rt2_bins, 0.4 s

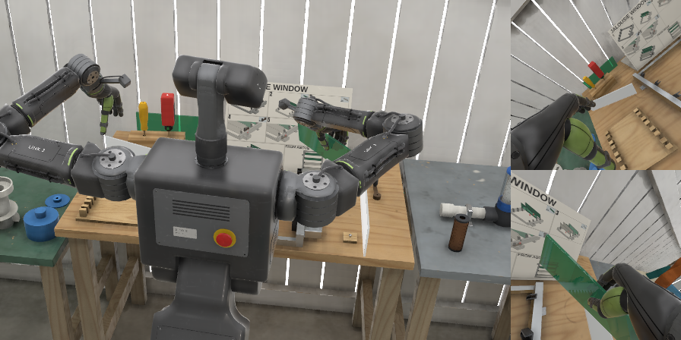R 591 -217 213, 20 -10 -97, 82 -52 22, 0, tips 16 40 124, 20 56 126, 4 54 125, -13 50 121, -28 52 109. L 424 390 299, -1 0 -100, -100 1 1, 96, tips 15 12 123, 21 -106 124, 4 -106 125, -13 -107 122, -28 -104 102. Base. Camera -1086 -275 1134, 84 14 -52, 18 -98 3

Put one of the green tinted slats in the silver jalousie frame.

0 129 190 128 115 119 183 255 127 127 128 128 128 128 128 128 128 128 128 128 128 128 128 128 128 128 128 128 128 0 128 128 128 128 128 128 128 128 128 128 128 128 128 128 128 128 128 128
